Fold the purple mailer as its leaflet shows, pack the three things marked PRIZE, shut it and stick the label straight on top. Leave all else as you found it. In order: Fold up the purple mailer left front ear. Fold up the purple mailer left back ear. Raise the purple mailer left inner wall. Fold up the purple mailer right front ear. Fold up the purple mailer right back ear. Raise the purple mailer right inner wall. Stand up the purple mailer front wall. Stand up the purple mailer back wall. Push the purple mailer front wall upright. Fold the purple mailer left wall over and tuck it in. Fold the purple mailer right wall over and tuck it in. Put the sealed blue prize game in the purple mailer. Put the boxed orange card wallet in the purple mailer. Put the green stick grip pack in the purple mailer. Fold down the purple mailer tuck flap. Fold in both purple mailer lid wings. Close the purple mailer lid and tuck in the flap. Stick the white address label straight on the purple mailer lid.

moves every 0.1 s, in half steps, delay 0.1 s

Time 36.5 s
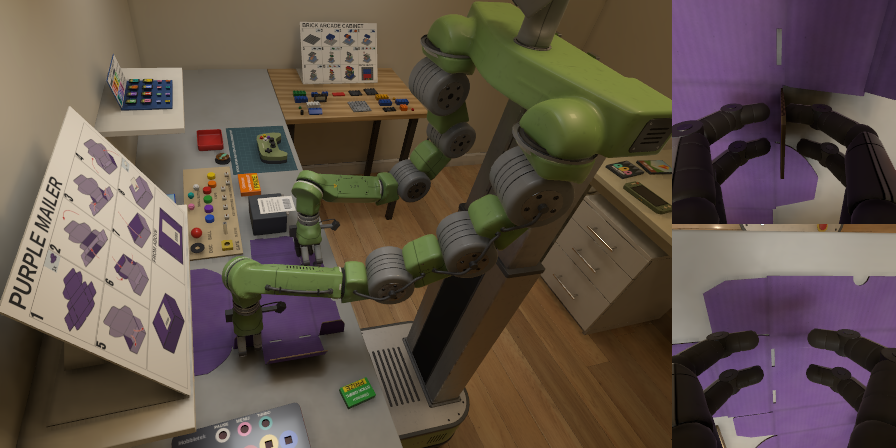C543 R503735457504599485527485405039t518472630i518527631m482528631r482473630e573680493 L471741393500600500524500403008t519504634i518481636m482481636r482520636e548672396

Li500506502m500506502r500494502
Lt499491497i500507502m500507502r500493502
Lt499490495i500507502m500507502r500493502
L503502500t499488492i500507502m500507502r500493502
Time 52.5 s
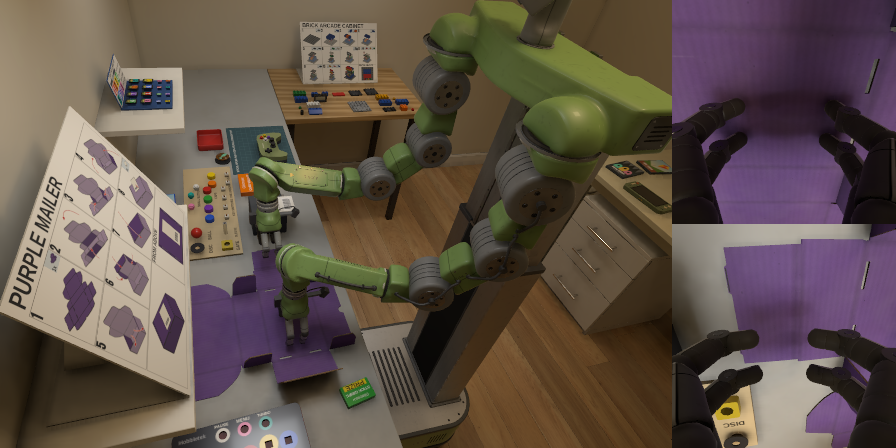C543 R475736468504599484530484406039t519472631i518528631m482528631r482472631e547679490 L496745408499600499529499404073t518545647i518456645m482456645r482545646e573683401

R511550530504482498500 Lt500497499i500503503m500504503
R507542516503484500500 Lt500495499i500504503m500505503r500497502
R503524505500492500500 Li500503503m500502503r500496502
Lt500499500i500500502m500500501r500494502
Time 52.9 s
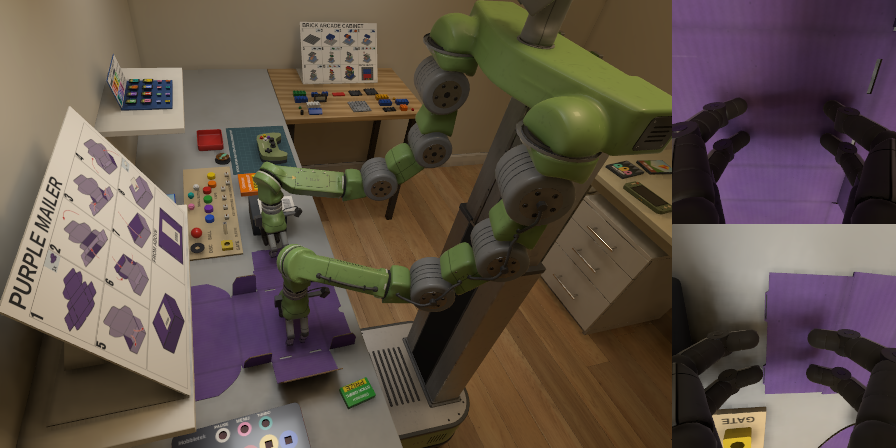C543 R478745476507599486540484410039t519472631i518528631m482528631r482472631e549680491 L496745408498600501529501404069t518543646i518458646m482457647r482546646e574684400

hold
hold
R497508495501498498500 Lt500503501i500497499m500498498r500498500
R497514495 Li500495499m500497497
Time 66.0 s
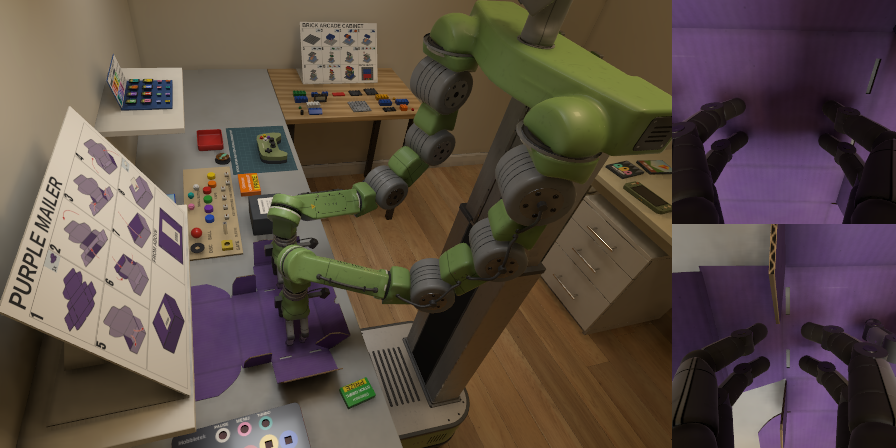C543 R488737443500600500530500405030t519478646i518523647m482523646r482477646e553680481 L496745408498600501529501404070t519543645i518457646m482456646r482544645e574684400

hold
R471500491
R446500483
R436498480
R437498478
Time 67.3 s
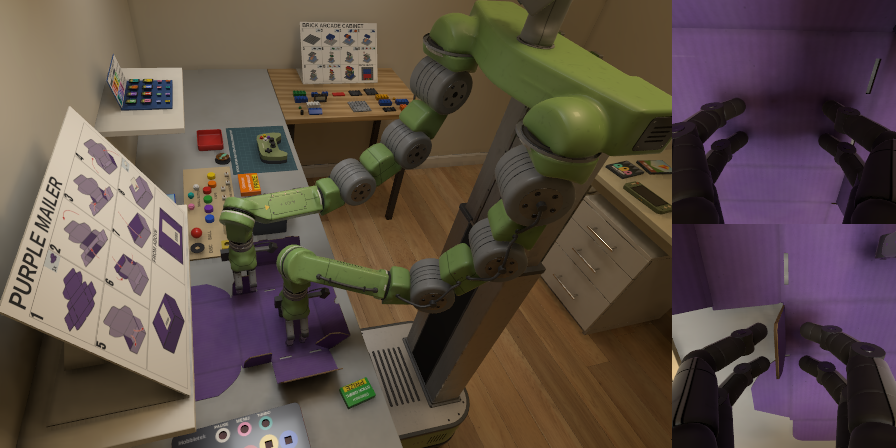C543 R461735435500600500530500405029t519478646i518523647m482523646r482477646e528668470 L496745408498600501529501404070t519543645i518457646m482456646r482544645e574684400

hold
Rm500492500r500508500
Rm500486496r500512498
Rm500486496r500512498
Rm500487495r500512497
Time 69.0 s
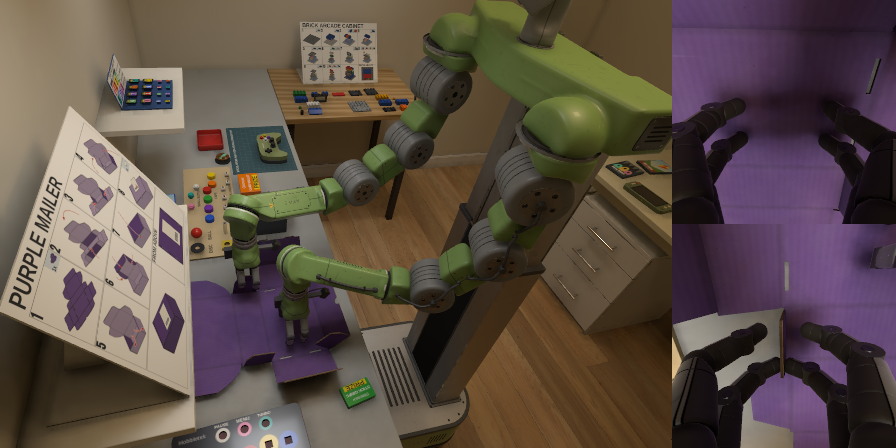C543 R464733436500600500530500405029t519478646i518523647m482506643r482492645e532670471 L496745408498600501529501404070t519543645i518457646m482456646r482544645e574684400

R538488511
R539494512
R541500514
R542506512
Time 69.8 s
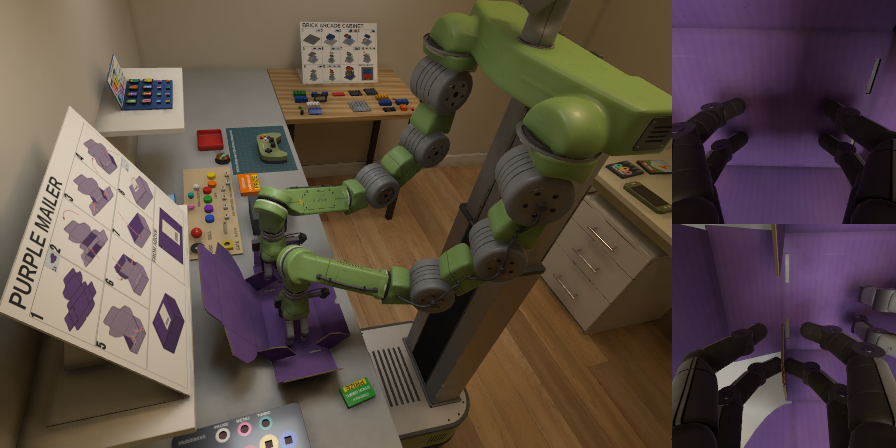C543 R481731441500600500530500405029t519478646i518523647m482506643r482492644e547676478 L496745408498600501529501404070t519543645i518457646m482456646r482544645e574684400

R520522507
R506512502
hold
hold
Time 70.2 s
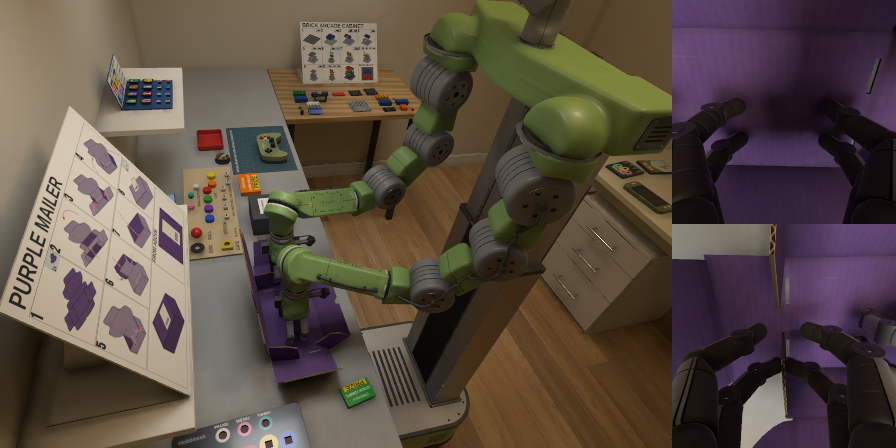C543 R485734442500600500530500405029t519478646i518523647m482506643r482492644e551679480 L496745408498600501529501404070t519543645i518457646m482456646r482544645e574684400

R504510501 L510490498498498496500
R510514503 L514446499
L523414507501496496500t500501501i500501500m500502500r500501501
L547416516505492494500m500502500r500501500
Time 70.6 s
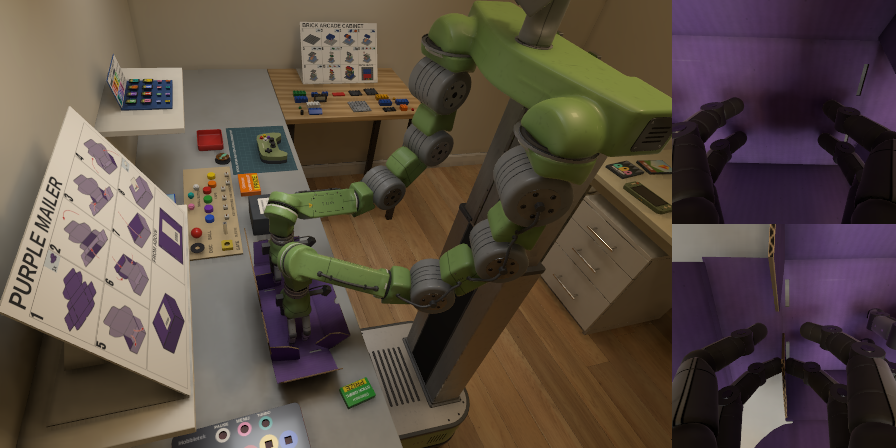C543 R486735443500600500530500405029t519478646i518523647m482506642r482493644e552679481 L498740408500600500530500404073t519543646i518455647m482454647r482544647e575684400

R506506502 L567434525509490492500
L580454536512488489500
L584476547513486490500
L586494556515484492500
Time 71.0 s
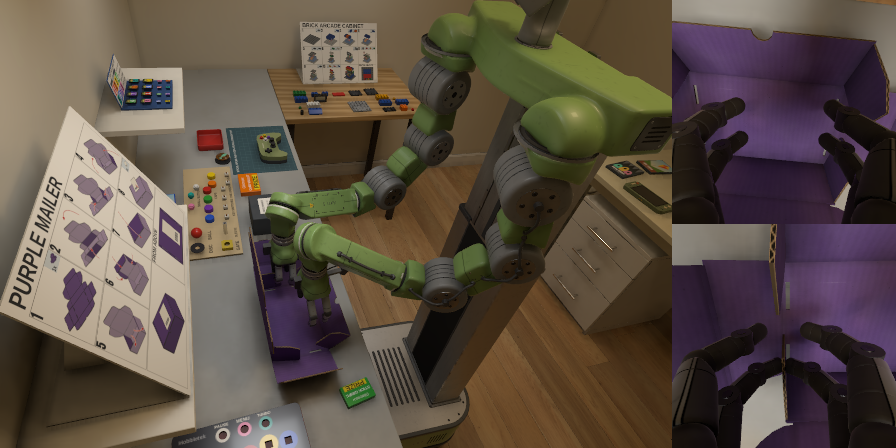C543 R487735443500600500530500405029t519478646i518523647m482506642r482493644e553679481 L511726413505600507537505407072t519544646i518456647m482455647r482544647e582682400

L588502561516484490500
L585506561516484490500
L565520565514488493500
L544538569509492495500
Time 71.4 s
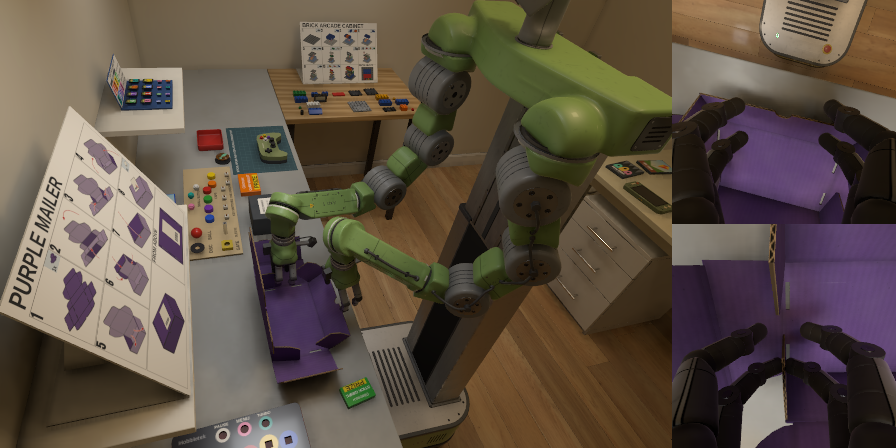C543 R487735443500600500530500405029t519478646i518523647m482506642r482493644e553679481 L529726426509598518548512413072t519544646i518456647m482456647r482544647e596685398

L519554568
L500560562
L482538537
R502504501 L467510511
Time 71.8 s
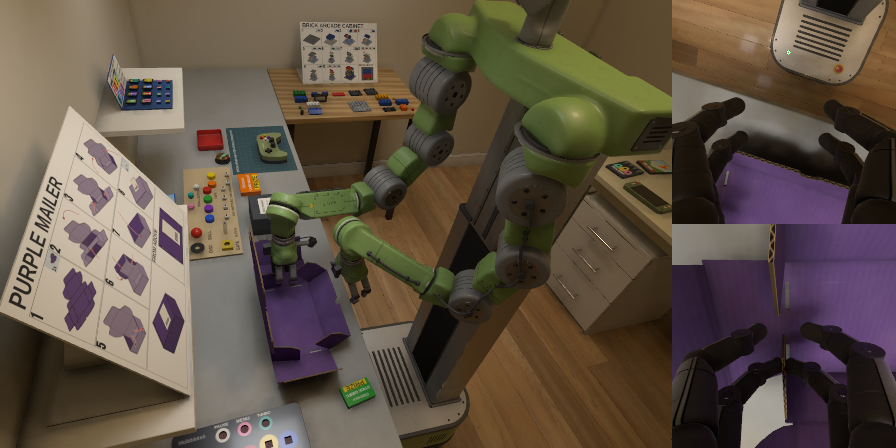C543 R487735443500600500530500405029t519478646i518523647m482506642r482493644e553679481 L535736440511597522551513415072t519544646i518456647m482456647r482544647e598689398

L463490495
L462480489
L460482485m500499500
L458486485500498500500m500498500
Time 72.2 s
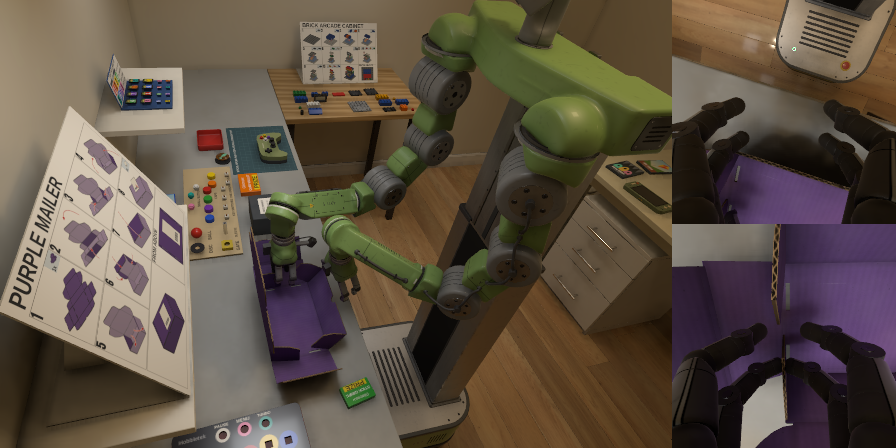C543 R486736443500600500530500405029t519478646i518523647m482506643r482493644e553679481 L527736441511597523551514415072t519544646i518456647m482457647r482544647e592688401

L462492486m500498500
L468496489m500498500
L482500493
hold
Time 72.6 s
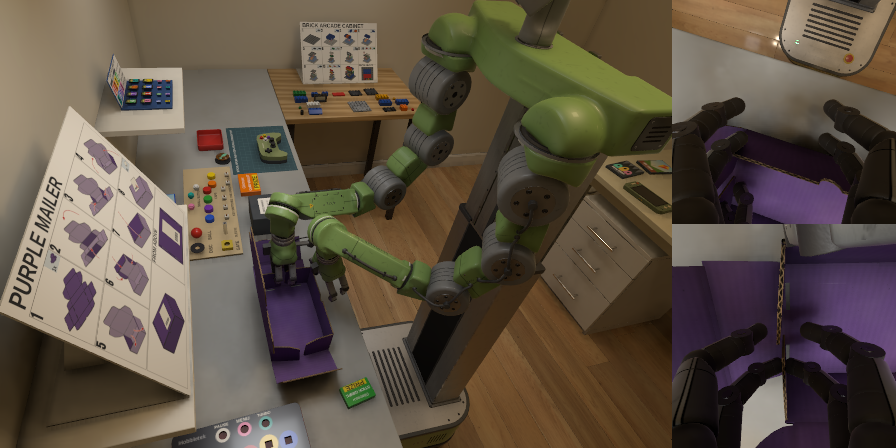C543 R486736443500600500530500405029t519478646i518523647m482506643r482493644e553679481 L519733438510597523551515415072t519544646i518456647m482455647r482544647e585687402

Lm500499500
hold
Rt500509500i500492500r500509497 Lm500501500
Rt500514500i500486496r500512496
Rt500514499i500485495r500512495 Lm500502500
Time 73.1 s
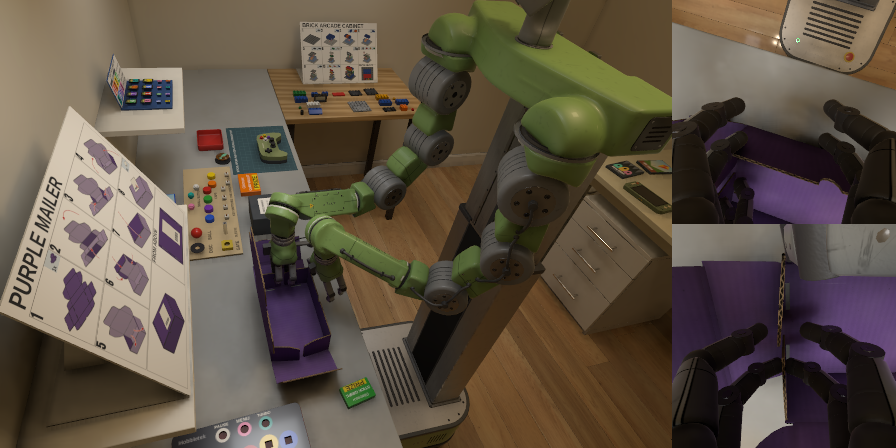C543 R486736443500600500530500405026t519480647i518522647m482506643r482492644e553679481 L518733438510597523551515415072t519544646i518456647m482455646r482544647e585687402

Ri500486495r500513494 Lm500502501
Ri500488496r500514493
Rt499503500i500489496
Rt499506499i500488495r500514493
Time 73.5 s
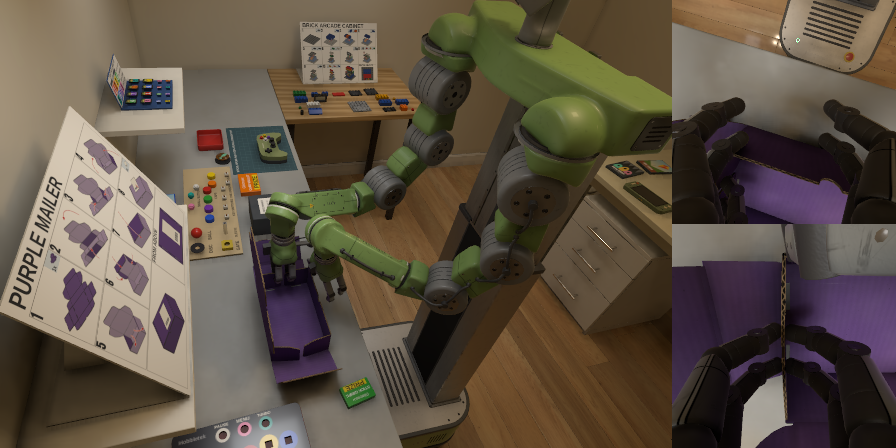C543 R486736443500600500530500405000t519491646i518507643m482507643r482493644e553679481 L518733438510597523551515415072t519544646i518456647m482456647r482544647e584687402

hold
Lm500500499
Rt500503498r500508497
Rt500506496r500513495 L500500500m500499498
Rt501508494r500513494 Lm500499499
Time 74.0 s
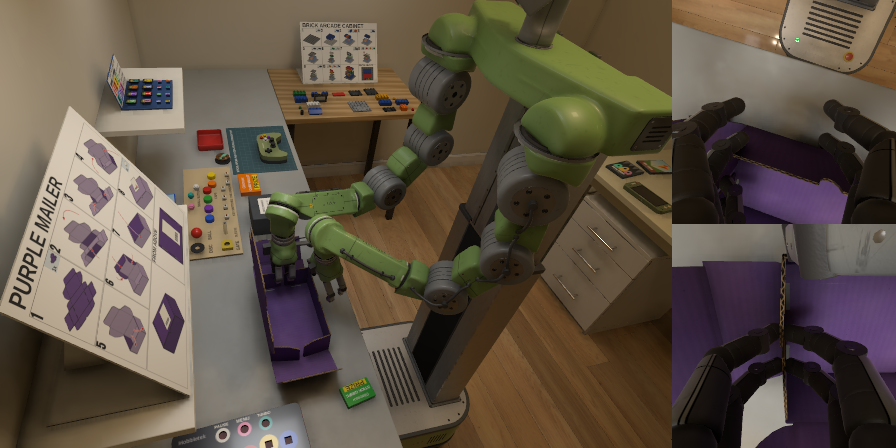C543 R486735443500600500530500405000t518491648i518505643m482507643r482493644e553679481 L518733438510597523551515415072t519544646i518456647m482456646r482544647e584687402

Rt501511493r500514493
Rt500514492 Lm500498501
Rt500516492r500514493 Lt500481500m500498502r500487500
Lt500485503m500499502r500492502
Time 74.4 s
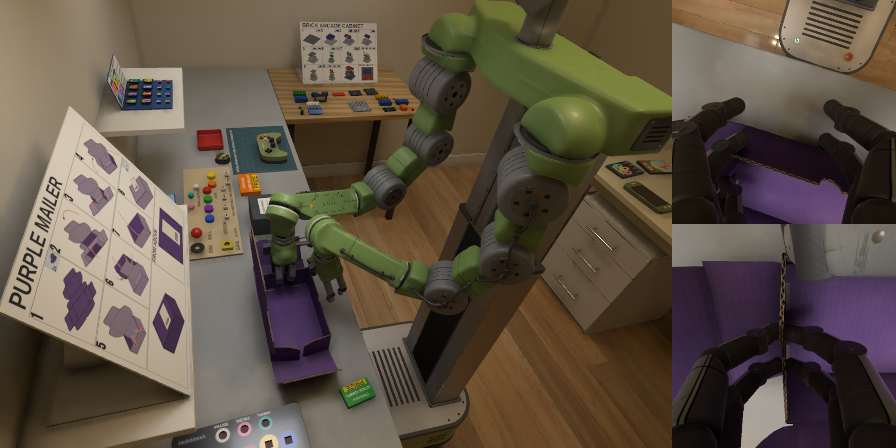C543 R486736443500600500530500405000t519491645i518505643m482507643r482493644e553679481 L518733438510597523551515415072t519544646i518456647m482456646r482544647e584687402

Lt500486502m500499502r500492502
Lt500485501r500492502
Lt500482498m500500501r500490501
Lt500484498m500501499r500489501
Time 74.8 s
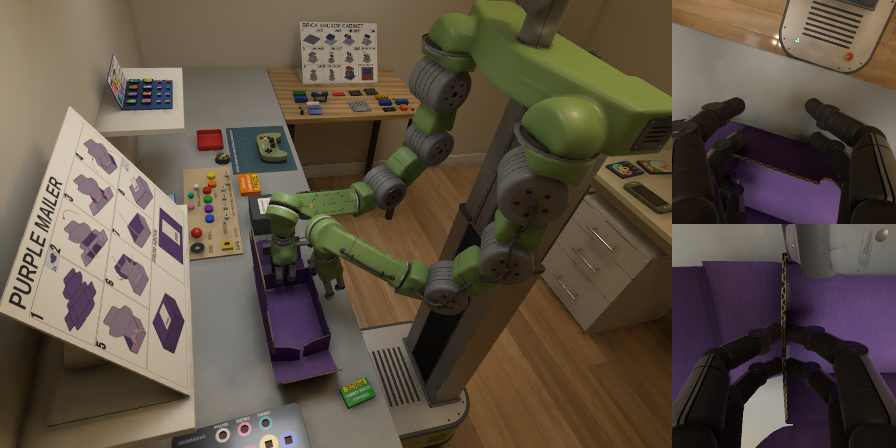C543 R486736443500600500530500405000t519493645i518507643m482507643r482493644e553679481 L518733438510597523551515415052t519524649i518456647m482455648r482534649e584687402

Lm500499497r500489499
Lm500496497r500488499
Lm500496497r500488498
Lr500489498
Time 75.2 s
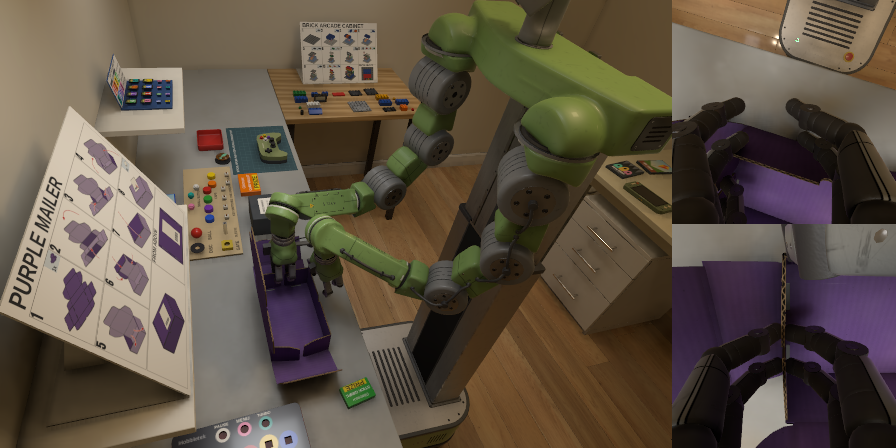C543 R486736443500600500530500405000t519493645i518507643m482507643r482493644e553679481 L518733438510597523551515415037t519508647i518456647m482456646r482521649e584687402

Lm500497500r500491498
Lm500498502
Lm500503503
R503506500 L505494491498504506500m500505503
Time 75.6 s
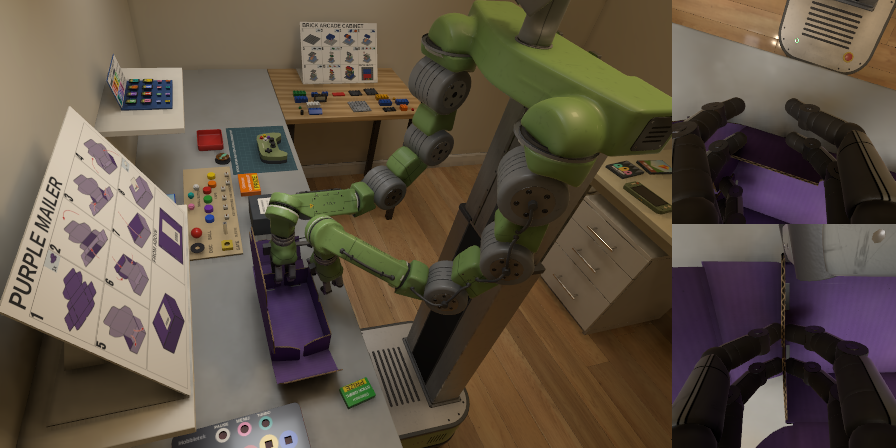C543 R486736443500600500530500405000t519493645i518507643m482507643r482493644e553679481 L518733438511597523551514415036t519508647i518456647m482455645r482509647e584687402

R503508500 L518486473494514513500m500505503
R504510501 L527482462492522519500
L529480459491524524500m500499499
L523476451492520519500m500497498
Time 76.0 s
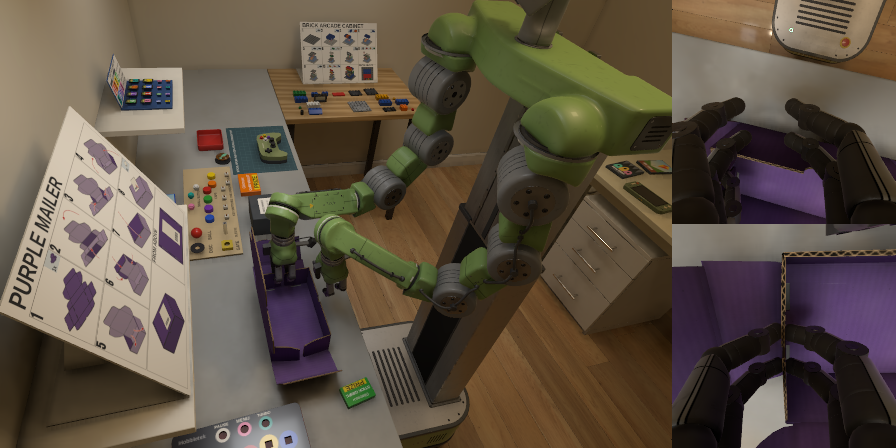C543 R486736443500600500530500405000t519493645i518507643m482507643r482493644e553679481 L521731433503598519541516410036t519508647i518456647m482459649r482508646e591687400

L510474435494514510500
L497472419496506505500
L492470410499502502500
L489470404
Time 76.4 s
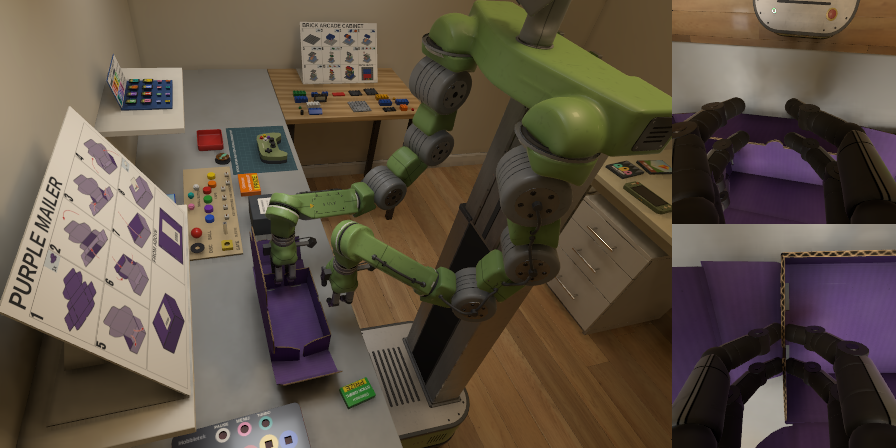C543 R486736443500600500530500405000t519493645i518507643m482507643r482493644e553679481 L523725419495599515530516406036t519508647i518456647m482456647r482508646e599686398

L487472403
L487478403
L486484402
L484488401500500500500
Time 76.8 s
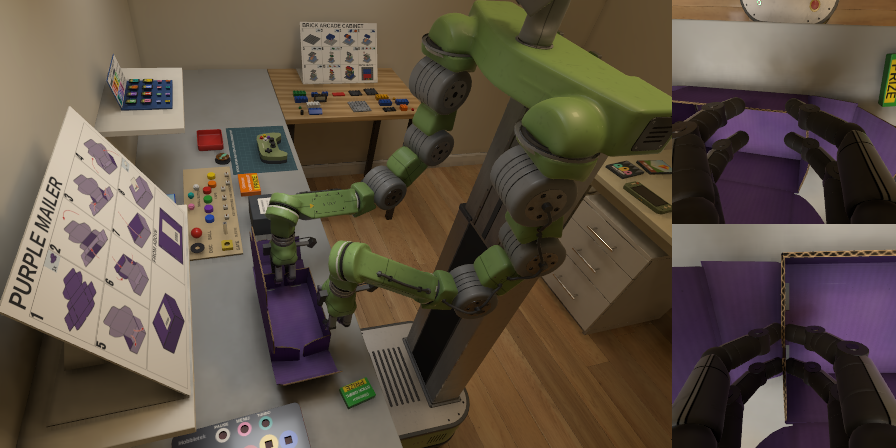C543 R486736443500600500530500405000t519493645i518507643m482507643r482493644e553679481 L521719397495599515529516406036t519508647i518456647m482456647r482508646e596683398

Re500504500 L484490401e464474480
Re500506500 L484490401e462472476
L484488401
R503510503 L489496402502498501500
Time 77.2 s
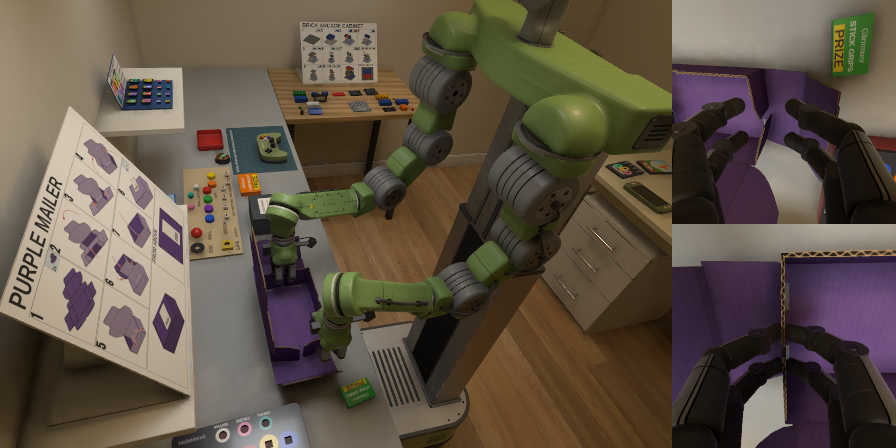C543 R486736443500600500530500405000t519493645i518507643m482507643r482493644e553680481 L517717375495599516529517406036t519508647i518456647m482456647r482508646e588678393

L496510405506498502500
Re500504500 L503532416509500505500e478494464
L508556431512500505500
L509570455510500503500
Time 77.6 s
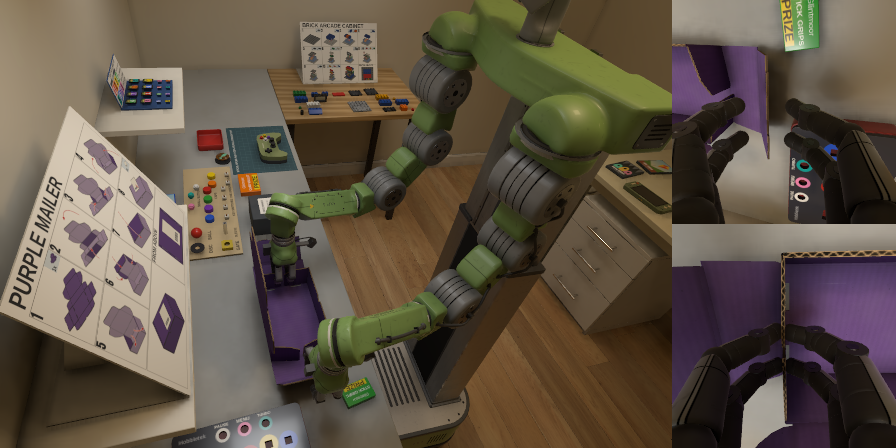C543 R486736443500600500530500405000t519493645i518507643m482507643r482493644e553680481 L515720355493597521529522407036t519508647i518456647m482456647r482508646e581676385

L503572484
L500554503
L500524506499498502500
hold
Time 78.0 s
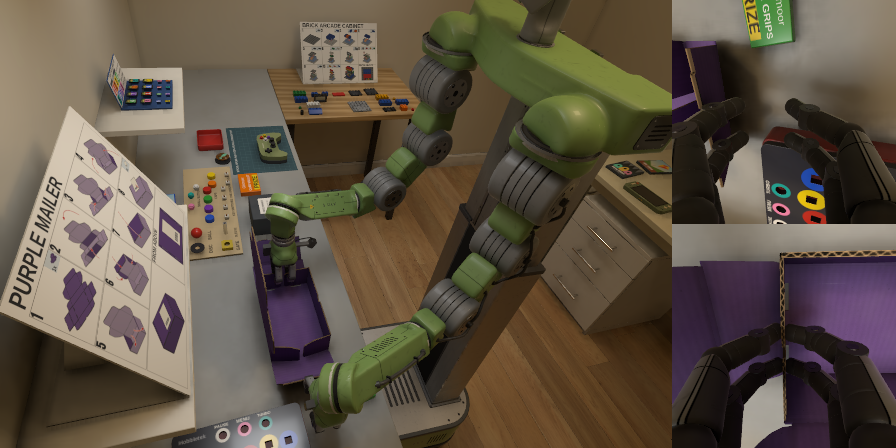C543 R486736442500600500530500405000t519493645i518507643m482507643r482493644e553680481 L516734349492596526528528408036t519508647i518456647m482456647r482508646e580679382

L500500503
hold
L497496513
L490492534
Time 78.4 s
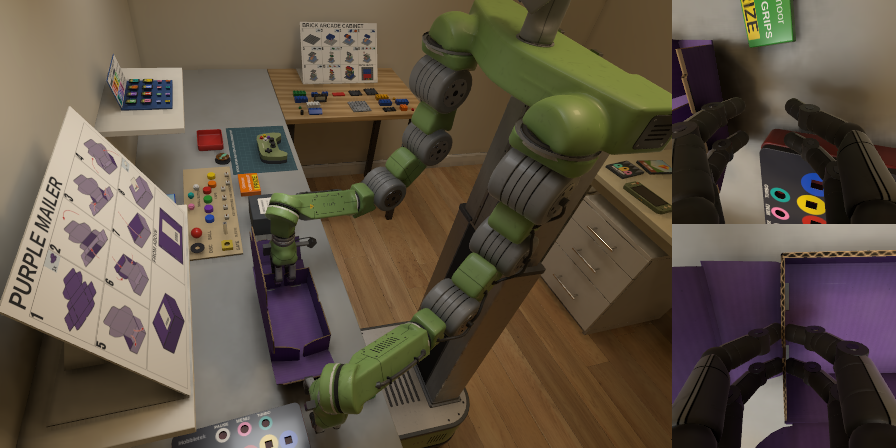C543 R486736443500600500530500405000t519493645i518507643m482507643r482493644e553680481 L516735349491596526529528408036t519508647i518456647m482456647r482508646e580680383

L484490547
L484488550
L486484548i500499499
L487478547504500501500i500498499
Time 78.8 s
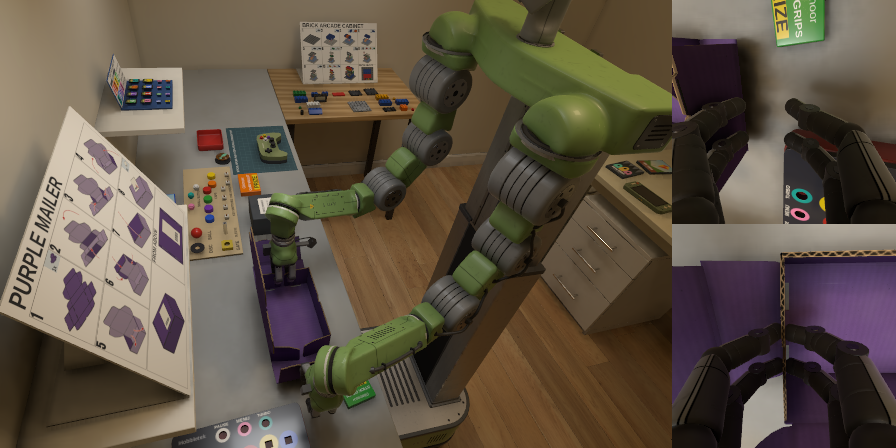C543 R486736443500600500530500405000t519493645i518507643m482507642r482493644e553680481 L513733358491596526529527408036t519508647i518456647m482456647r482508646e581680386

L485474545506502502500i500497499
L487476547506502502500i500496500m500499499
L487482549507500501500i500495501m500497499
L484490550507500501500i500495501m500495499
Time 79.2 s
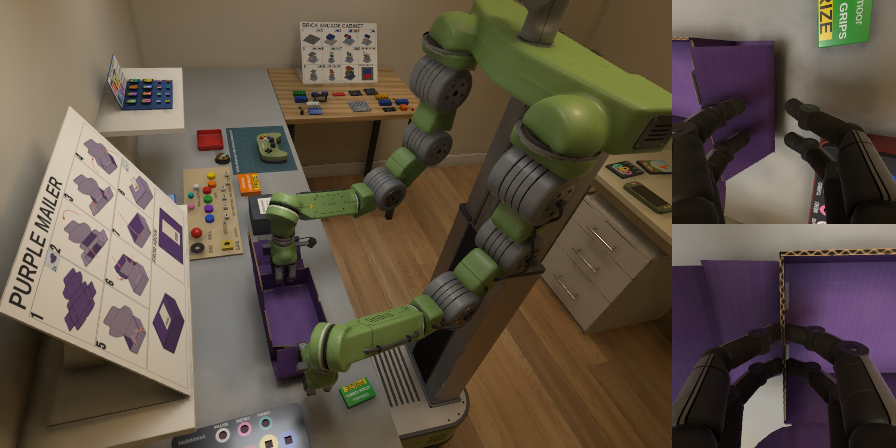C543 R486736442500600500530500405000t519493645i518507643m482507642r482493643e553680481 L511728368491595529528530409036t519508647i518456646m482457647r482508646e582680388

L484496550506500502500i500495501m500498500
L486502548506500502500i500496501m500500501
L488506545506500502500i500501500m500502500
L488508542506500502500i500504499m500502500
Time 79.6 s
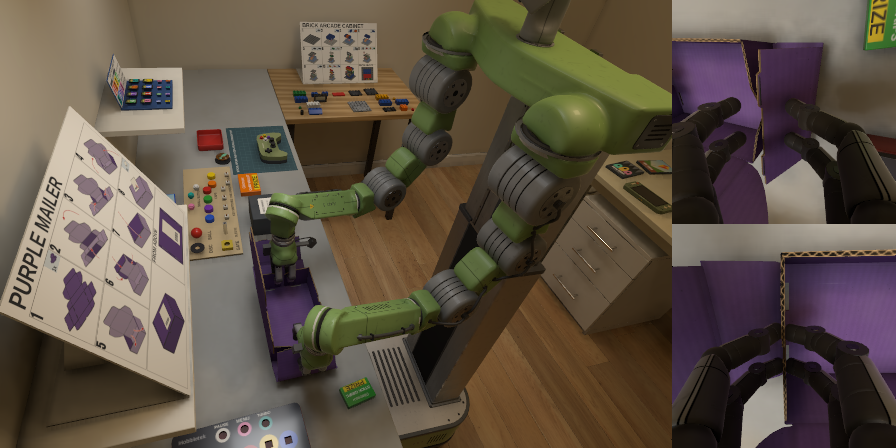C543 R486736443500600500530500405000t519493645i518507643m482507642r482493643e553680481 L507727378490594533528534410041t519508647i518451647m482454646r482509646e582681390

L491510529r500498500
L497504513r500497501
Lt499499499i500501500r500499500
L500502503
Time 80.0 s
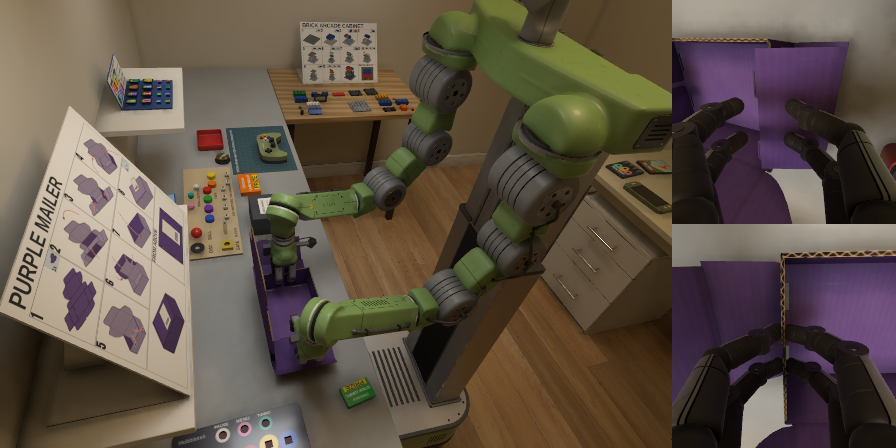C543 R486736443500600500530500405000t519493645i518507643m482507643r482493644e553680481 L505728384489593535527537411037t519508647i518455646m482455646r482507647e583682391

Lr500501499
Lt500501500r500502499
L502500501r500502500
L502486494496500499500t501501501r500502501
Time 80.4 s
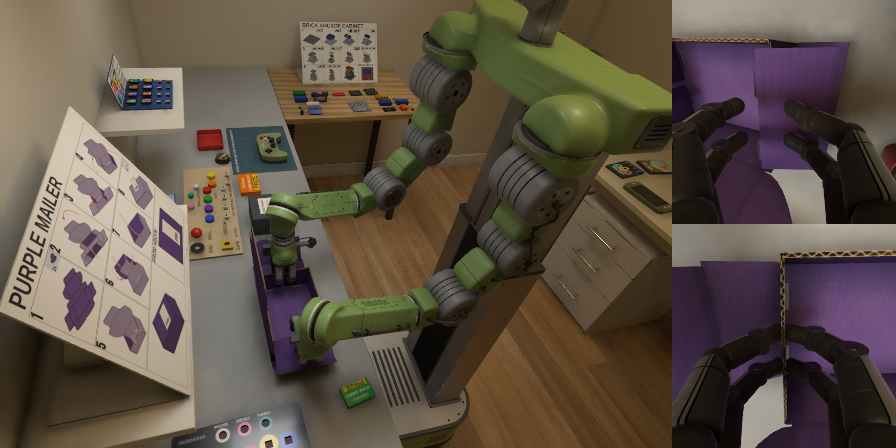C543 R486736443500600500530500405000t519493645i518507643m482507643r482493644e553680481 L505729385489593535527537411036t518507646i518455646m482456646r482508646e583682391

L506466487490500497500t501501502r500500501
L509454476485500496500r500499501
L514454470484500494500t500499500r500497500
L518454466481500495500t500498498
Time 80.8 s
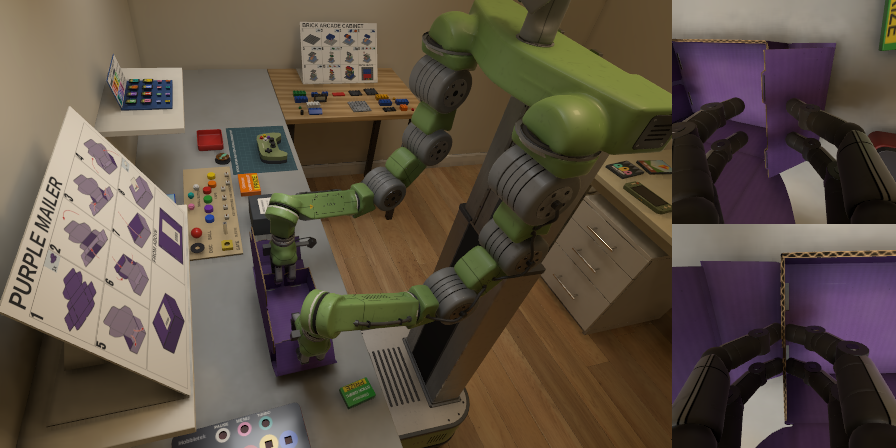C543 R486736443500600500530500405000t519493645i518507643m482507643r482493644e553680481 L506723381491595529528531409038t519509648i518456646m482456646r482509647e582680391

L521456463480500493500t499498498r500499500
L516470472485500496500t500500499
L507488488494500498500t500501500
L501498498t500501501
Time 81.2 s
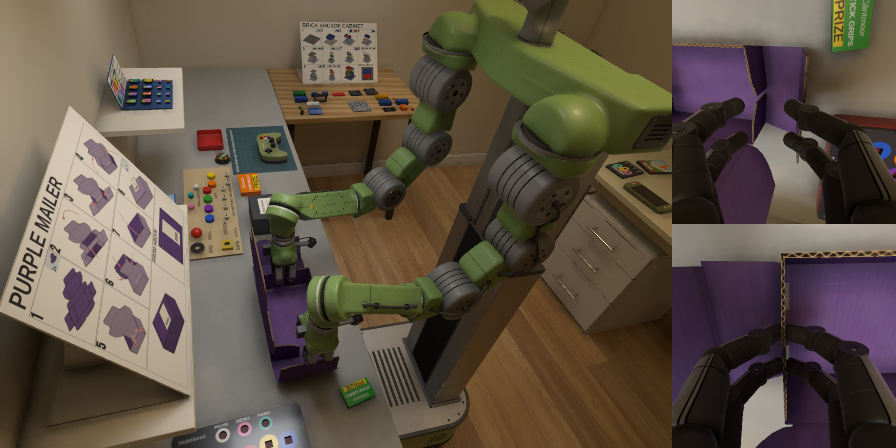C543 R486736443500600500530500405000t519493645i518507643m482507643r482493644e553680481 L510714373494598517529518406036t518507646i518456646m482456646r482507647e582676391

hold
hold
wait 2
L500500503
hold
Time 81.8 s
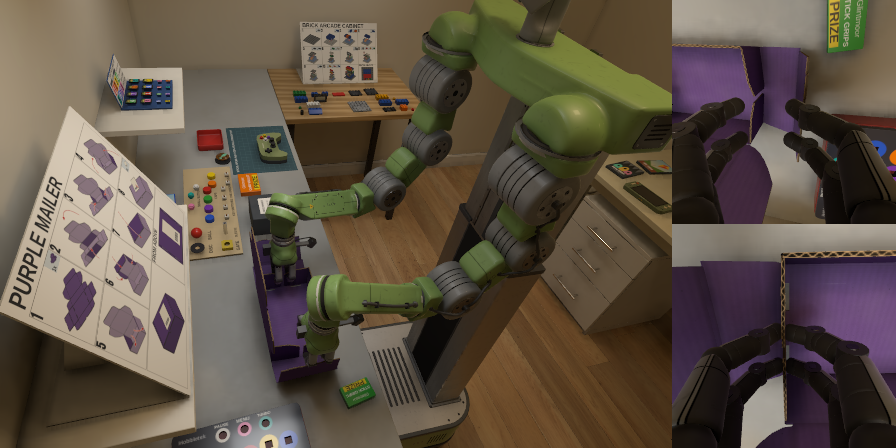C543 R486736443500600500530500405000t519493645i518507643m482507643r482493644e553680481 L510714373495599516529517406037t518508647i518456646m482456646r482508647e582675391

hold
L516504456504500501500
L531514414510500503500
L533526411512500505500
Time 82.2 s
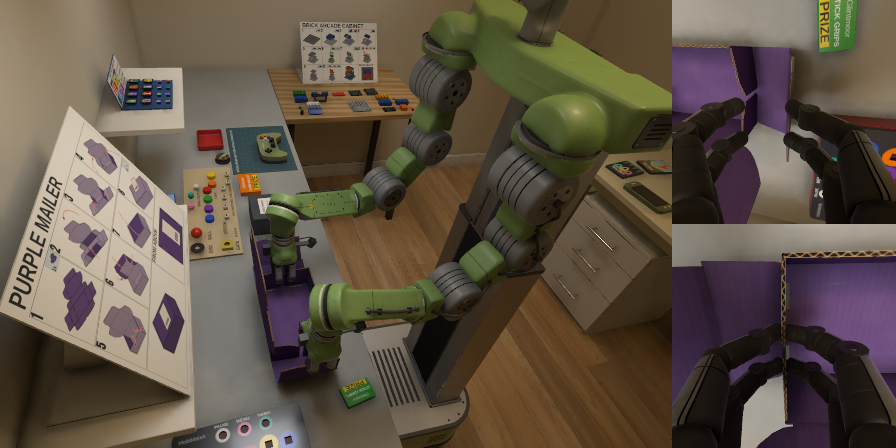C543 R486736443500600500530500405000t519493645i518507643m482507643r482493644e553680481 L512715367494598519529520406037t518508647i518456646m482456646r482507647e582675390

L529540425509500502500
L519560456506500502500
L507578488503500503500
L499582510
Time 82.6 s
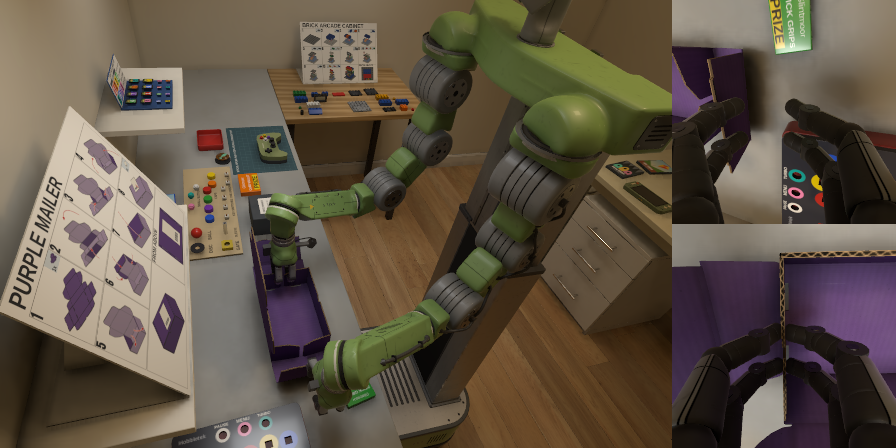C543 R486736442500600500530500405000t519493645i518507643m482507643r482493644e553680481 L517726353492596526528527408037t518508647i518456646m482456646r482507647e582677385

L496574520
L494562526497500500500
L491546529
L493518530
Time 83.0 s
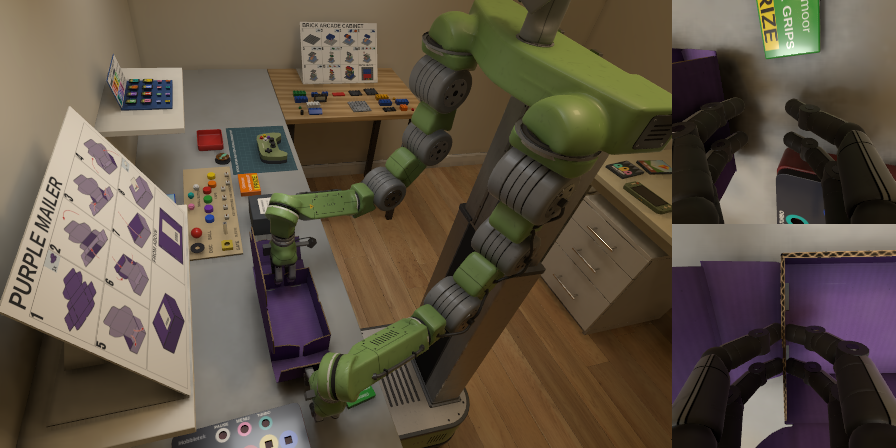C543 R486736443500600500530500405000t519493645i518507643m482507643r482493644e553680481 L516742357492596526528527408037t518508647i518456646m482456646r482507647e583682387

L494494529503500503500
L492480528507500504500i500499501m500499501
L491478526510500503500
L489478525513500503500i500498501m500498501
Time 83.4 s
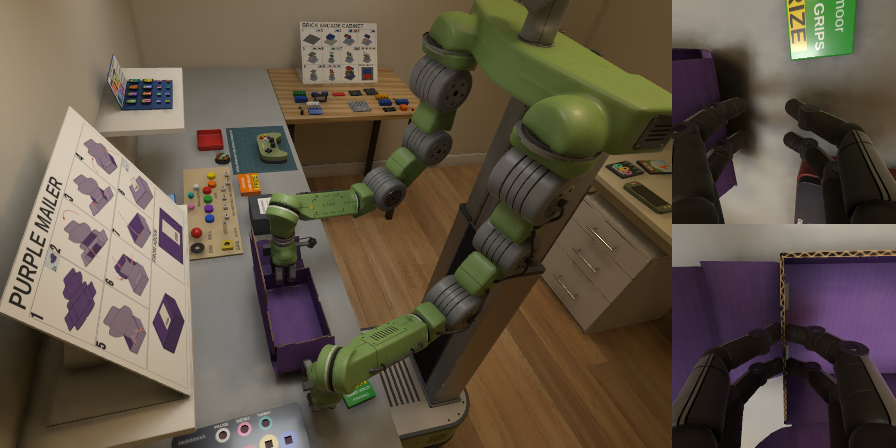C543 R486736442500600500530500405000t519493645i518507643m482507643r482493644e553680481 L514740363490595529528531409036t518508647i518456647m482456647r482507647e584683388

L487480525513500503500i500497500m500497500
L484484526513500503500
L484488528515500504500i500496499m500497499
L486492530513500506500
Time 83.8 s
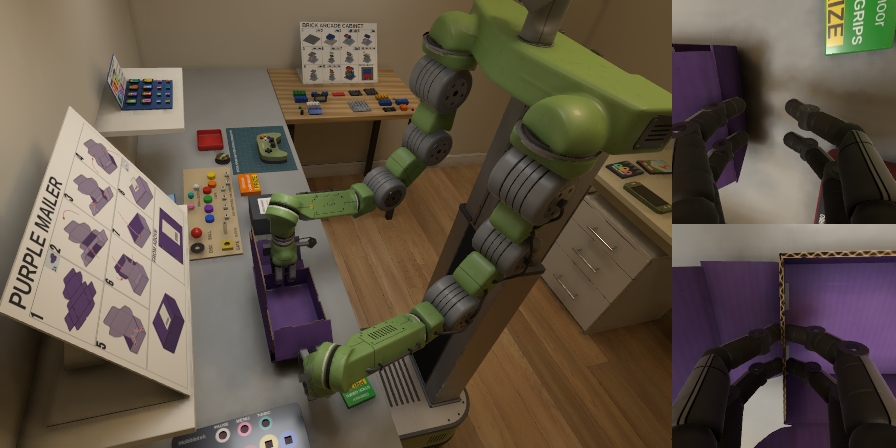C543 R486736443500600500530500405000t519493645i518507643m482507643r482493644e553680481 L511736369488591539527541413037t518508647i518456647m482456647r482507647e583682387

L486494530512500505500
L487492528510500503500i500501500m500501500
L488490527510500503500i500503500m500503500
L491486526i500504500m500504500
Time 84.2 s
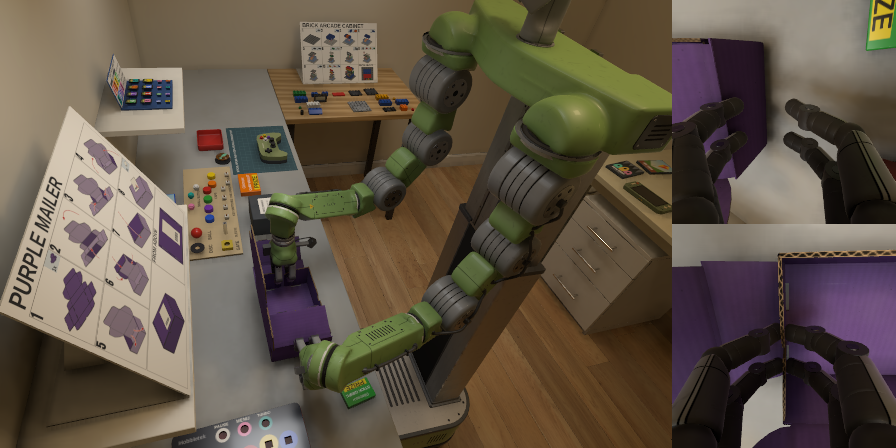C543 R486736443500600500530500405000t519493645i518507643m482507642r482493644e553680481 L508735375485587547525549416037t518508647i518455647m482455646r482507647e582683387

L492482528
L492484528498498499500i500499500m500499501
L491488532494500498500i500493500m500493501
L492492535490500497500
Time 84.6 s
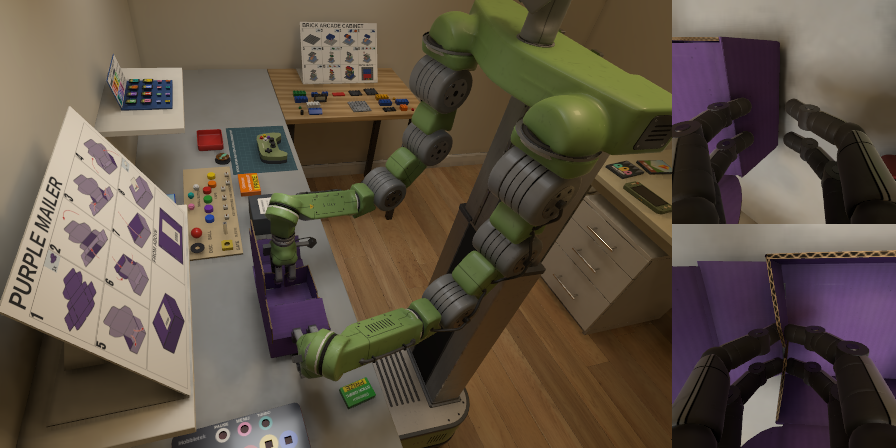C543 R487736443500600500530500405000t519493645i518507643m482507642r482493644e553680481 L506731380485587547526550417030t518508647i518462646m482461647r482507647e582683389

Rt499501501r500510496 L492494535490500497500m500492500
Rt499502502r500512495 L494496526493500496500i500487501m500487500
Rt499505501r500513494 Li500484500m500484500
Rt500511497i500493496 L499502510i500484500m500484500
